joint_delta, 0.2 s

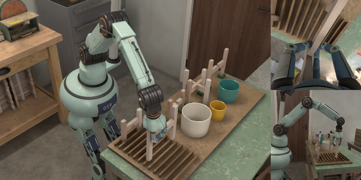R joints 20 32 83 14 62 -26, 521 -152 176, 0 18 -98, 100 -1 0, 8, tips 0 -20 146, 5 6 143, -6 6 143. Torso joints 282. Base. Camera 1064 -888 1118, -53 59 -61, 75 66 -1

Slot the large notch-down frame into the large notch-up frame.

R501500499501502499492t500522488i485483486m514485488 B500500500
